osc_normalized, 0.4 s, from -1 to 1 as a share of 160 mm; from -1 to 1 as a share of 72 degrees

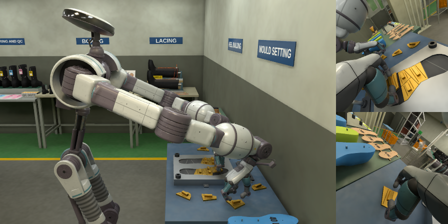R 718 -312 845, -1 0 -100, -95 -32 1, 26, tips 24 26 134, 25 90 135, 9 54 93. L 675 -73 873, 0 -2 -100, -1 100 -2, 16, tips 24 -32 133, 26 -83 135, 8 -56 79. Base. Camera 439 -1426 1547, -2 97 -26, 100 1 -1

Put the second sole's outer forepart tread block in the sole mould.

[0.000, 0.000, 0.000, 0.000, 0.000, 0.000, 0.56, 0.000, 0.000, 0.000, 0.000, 0.000, 0.000, 0.000, 0.000, 0.000, 0.009, -0.005, -0.011, -0.013, -0.017, 0.000, 0.98, 0.000, 0.000, 0.000, -0.002, 0.006, -0.010, 0.000, 0.000, 0.000, 0.000, 0.000, 0.000]
